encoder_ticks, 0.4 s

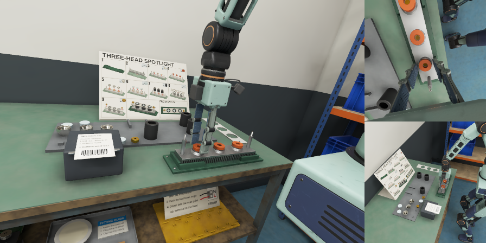R joints -39 27 -23 128 21 28 90, 382 116 69, 0 -1 -100, -100 0 0, 46. Torso joints 363. Base. Camera -16 397 291, 83 -45 -33, -42 -90 15
1602,2357,1785,3509,2283,2366,3074,46,363,0,0,2048

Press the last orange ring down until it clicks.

1597,2337,1776,3507,2273,2389,3080,9,363,0,0,2048
